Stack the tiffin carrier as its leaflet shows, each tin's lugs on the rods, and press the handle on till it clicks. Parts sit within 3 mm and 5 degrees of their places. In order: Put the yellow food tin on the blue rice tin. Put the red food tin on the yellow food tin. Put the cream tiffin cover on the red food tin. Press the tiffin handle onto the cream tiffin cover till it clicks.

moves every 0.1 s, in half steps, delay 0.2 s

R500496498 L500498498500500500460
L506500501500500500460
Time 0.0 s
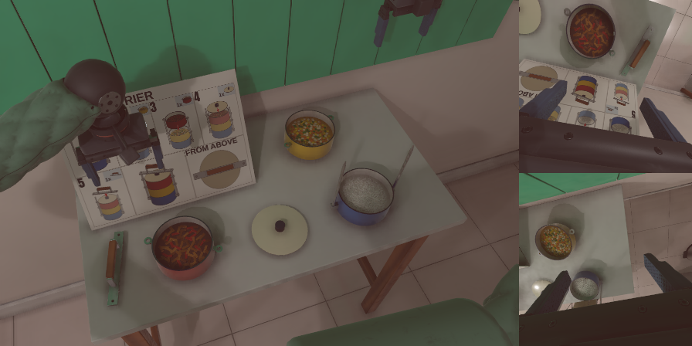C555 R581659454500600500594500535110e665602358 L436673366500600500406500465110e353639274

L517504507500502500460
L538510518500506500460
L560518532500512500461
R500498498 L578524543500520500500e535490586
L588526546500528500500e542490594
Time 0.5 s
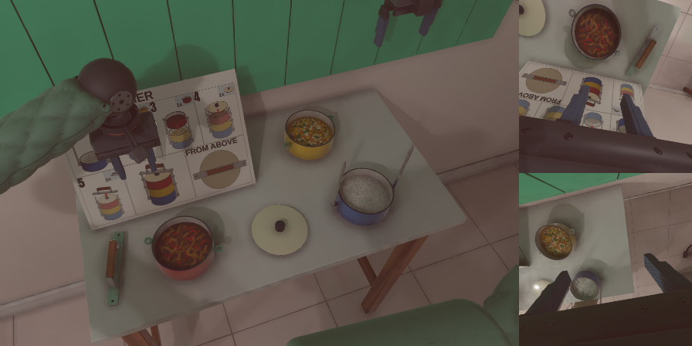C555 R581659454500600500594500535110e665602358 L444675371500600500405500469029e356638282

L592528549502532500500e549496601
L592528549502534498500e551504601
L592530549500534498500e555508602
L590530546500532500500e558510598
L592532549502534500500e562514597
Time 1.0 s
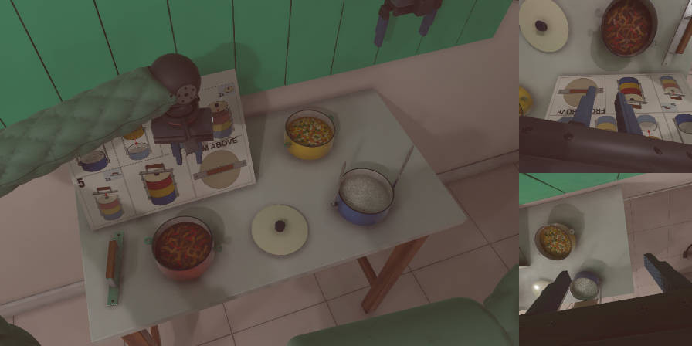C555 R582659454500600500594500535110e665601358 L468683384500600499400500497030e369636306

R499496496 L592530549502534498500e565516593
L590528546500534498500e567520589
L592530549500534500500e573522590
L590530548502534500500e574524584
L590530548502532498500e575524578
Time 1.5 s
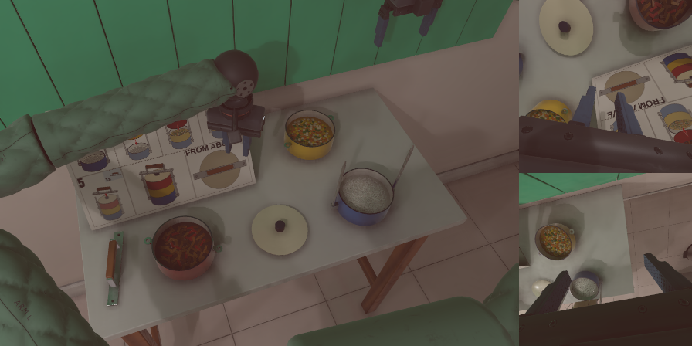C555 R582659454500600500594500535110e665601358 L492692397499600499404500528030e387639330

L590528548502532498500
L586530546502532500500
L588530546502534500500
L588532548500534498500e587532566
L590532548500534498500
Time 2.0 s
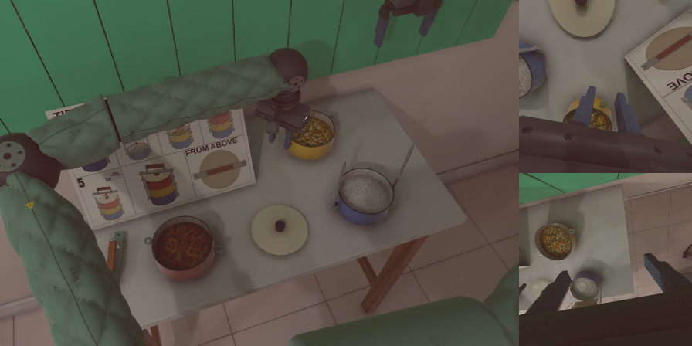C555 R582659454500600500594500535110e665601358 L516701411499600500417499556030e407644348

L590534548502534500500
L584534545502528500500
L579532541502522498500e584532543
L560528532502514498500
L535518520
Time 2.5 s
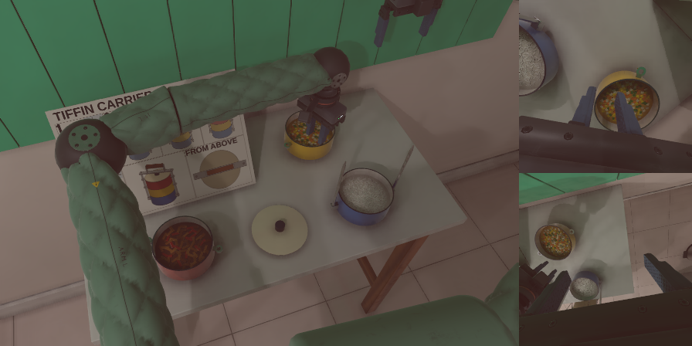C555 R582659454500600500594500535110e665601358 L540711424500600499435500576030e429651362

L515510508502502500500
hold
hold
hold
hold
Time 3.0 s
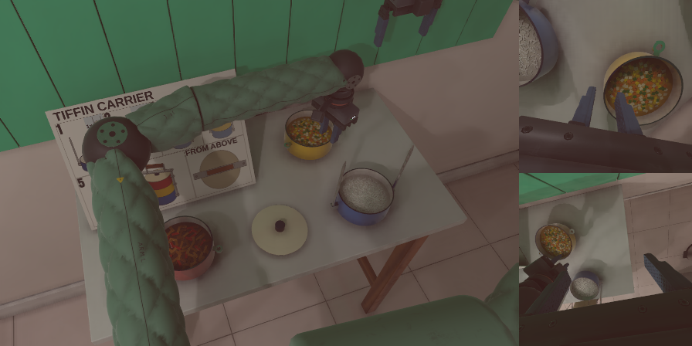C555 R581659454500600500594500535110e665601358 L545714427500600500438500578030e435653364

hold
hold
L499494496
hold
hold
L499496496
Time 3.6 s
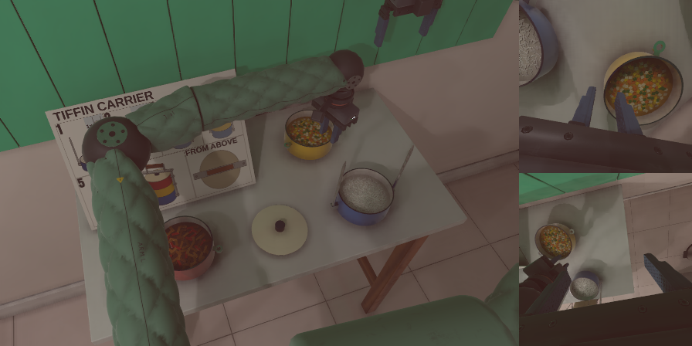C555 R582659454500600500594500535110e665601358 L545714426500600500438499578030e435653364

hold
L498498498
L498510498
L499526496500500498500
L499538496
L498544498
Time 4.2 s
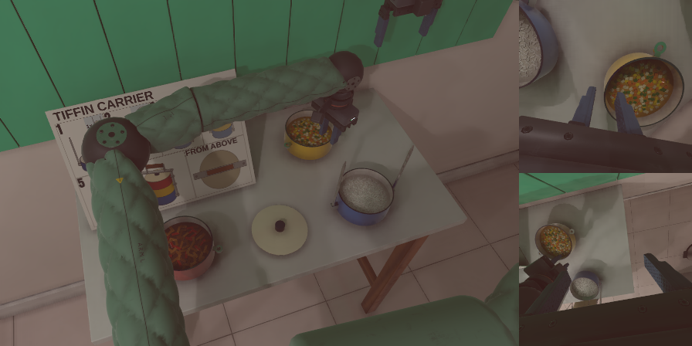C555 R582659454500600500594500535110e665601358 L545716426500600500438500578030e434655364

L498534498e507524507
L499522496
L501508496500500500500
hold
hold
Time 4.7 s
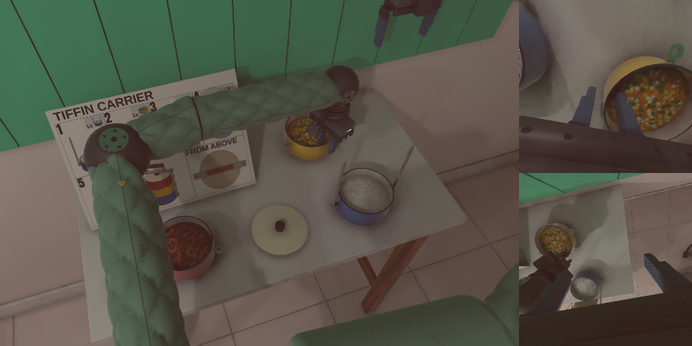C555 R582659454500600500594500535110e665601358 L545725426500600500438500578030e434659365

L498496498500500500470
hold
hold
hold
hold
hold
